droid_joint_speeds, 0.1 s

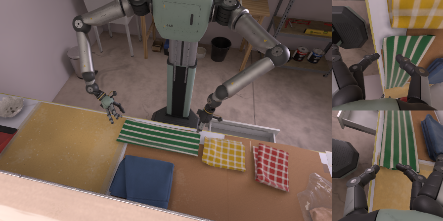R joints 61 66 -115 84 -5 37 101, 462 -295 916, 21 77 -60, 91 8 41, 38, tips 0 -28 145, 23 102 129, 0 27 147, -23 103 129. L joints 83 48 -123 107 -40 -15 -42, 467 202 929, 14 -20 -97, 99 -7 15, 38, tips 0 28 145, 23 -102 129, 0 -27 146, -23 -102 129. Torso joints 926. Base. Camera 1174 148 1979, -59 -13 -79, -21 98 1

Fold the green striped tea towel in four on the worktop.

[0.41, 0.14, -0.12, 0.42, -0.45, -0.48, -0.23, 0.68, 0.000, 0.000, 0.000, 0.000, 0.000, 0.000, 0.000, 0.000, 0.000, 0.000, 0.000, 0.000, 0.15, -0.16, 0.12, -0.06, -0.39, 0.22, -0.10, 0.68, 0.000, 0.000, 0.000, 0.000, 0.000, 0.000, 0.000, 0.000, 0.000, 0.000, 0.000, 0.000, -0.007, 0.000, 0.000, 0.00]
